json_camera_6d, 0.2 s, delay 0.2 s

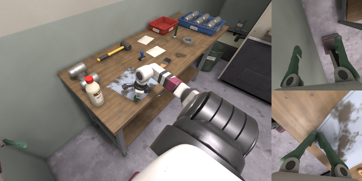R 3 49 755, -17 62 77, 10 -77 64, 2. L -517 263 508, 0 64 77, 69 -55 46, 100. Camera 626, 0 -64 -77
{"right": {"position": [0.003, 0.049, 0.755], "rotation": [-0.980, -0.186, -0.067, 0.102, -0.766, 0.635], "gripper": 0.002}, "left": {"position": [-0.517, 0.263, 0.508], "rotation": [-0.723, -0.530, 0.443, 0.691, -0.554, 0.464], "gripper": 0.100}}

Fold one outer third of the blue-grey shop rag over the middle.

{"right": {"position": [-0.006, -0.008, 0.769], "rotation": [-0.980, -0.187, -0.067, 0.101, -0.761, 0.640], "gripper": 0.000}, "left": {"position": [-0.517, 0.263, 0.509], "rotation": [-0.723, -0.530, 0.443, 0.691, -0.554, 0.465], "gripper": 0.100}}
